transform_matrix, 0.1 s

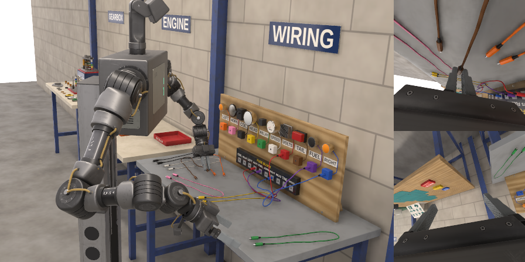R 447 -474 233, 80 22 -57, -27 96 0, 110. L 278 510 59, 27 -59 -76, 90 43 -2, 11. Base. Camera 479 -1631 865, -12 96 -27, 99 13 3
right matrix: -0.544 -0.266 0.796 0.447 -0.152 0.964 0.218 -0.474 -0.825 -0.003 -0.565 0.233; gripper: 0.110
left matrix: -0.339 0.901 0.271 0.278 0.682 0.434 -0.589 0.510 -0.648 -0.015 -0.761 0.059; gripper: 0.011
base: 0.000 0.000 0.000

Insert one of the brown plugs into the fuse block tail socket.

right matrix: -0.545 -0.265 0.796 0.448 -0.152 0.964 0.218 -0.474 -0.825 -0.002 -0.565 0.233
left matrix: -0.418 0.843 0.339 0.313 0.609 0.536 -0.585 0.478 -0.674 -0.038 -0.737 0.088; gripper: 0.000
